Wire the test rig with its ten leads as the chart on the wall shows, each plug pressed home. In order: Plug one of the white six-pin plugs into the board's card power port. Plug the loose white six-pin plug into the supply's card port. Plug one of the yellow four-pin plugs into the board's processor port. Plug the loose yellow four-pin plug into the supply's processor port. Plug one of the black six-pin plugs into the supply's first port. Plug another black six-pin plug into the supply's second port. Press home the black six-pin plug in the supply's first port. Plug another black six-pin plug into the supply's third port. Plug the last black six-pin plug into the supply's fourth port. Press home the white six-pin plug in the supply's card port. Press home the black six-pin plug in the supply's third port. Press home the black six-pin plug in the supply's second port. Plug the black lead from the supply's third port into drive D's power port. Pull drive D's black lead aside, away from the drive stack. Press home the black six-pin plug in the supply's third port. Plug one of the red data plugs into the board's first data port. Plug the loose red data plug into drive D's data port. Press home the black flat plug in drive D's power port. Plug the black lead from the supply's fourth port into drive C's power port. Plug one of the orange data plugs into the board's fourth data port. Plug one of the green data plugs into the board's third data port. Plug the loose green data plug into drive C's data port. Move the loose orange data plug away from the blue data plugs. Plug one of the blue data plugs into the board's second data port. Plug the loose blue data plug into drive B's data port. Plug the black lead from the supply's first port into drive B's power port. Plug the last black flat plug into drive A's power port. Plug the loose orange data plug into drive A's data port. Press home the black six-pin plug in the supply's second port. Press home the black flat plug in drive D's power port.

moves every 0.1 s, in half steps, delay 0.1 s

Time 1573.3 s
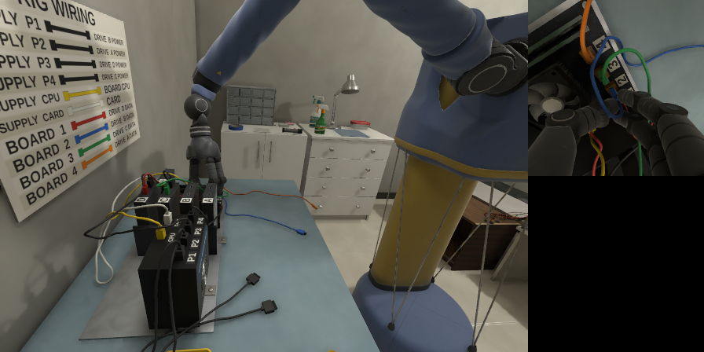C524 R460589412515593468586471458000t500493676i515511678m485505677e525436406

R503510503499500501500
R506510503499498501500
R506512503500500500500
R504512504500504500500
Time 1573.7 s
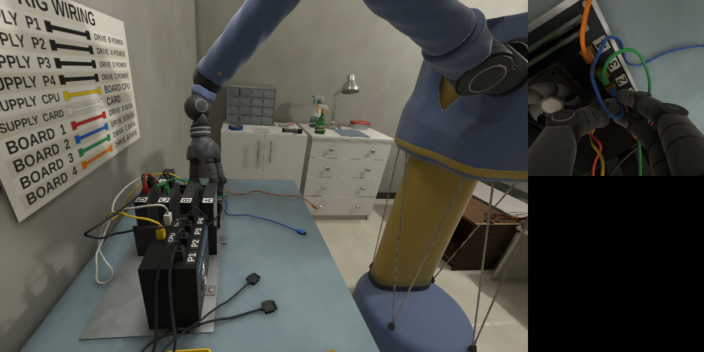C524 R460589412515593468586472459000t500494675i515511678m485506677e525436406

R504512504500502500500
R503510503
hold
hold
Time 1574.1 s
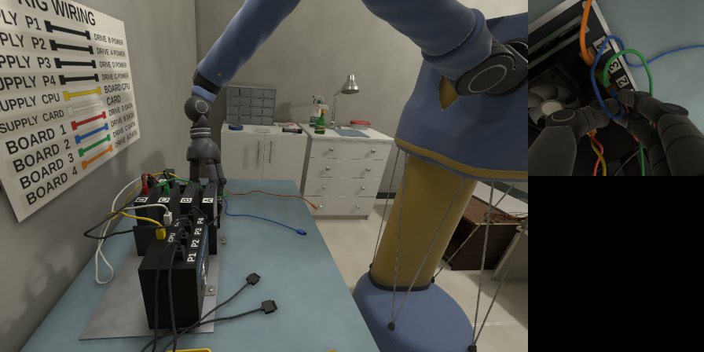C524 R460590412515593468586471458000t500494675i515511678m485506677e525436406

hold
R504510501
R504512501
hold
R504512501
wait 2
R504510501t500501499i500494498m500499499
R504506501t500496501i500499499m500503500
R504504501t500490501i500503499m500509500
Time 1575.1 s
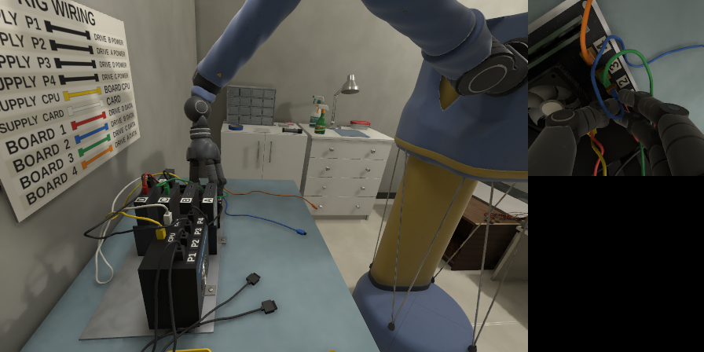C524 R460590412515593468586471458000t500494675i515512678m485506677e525437406

R504500501t500489502i500505500m500510501
R506490503499498501500t500490501i500504500m500510501
R506478503t500495500i500503500m500510502
R504466507t500497500i500501500m500509502
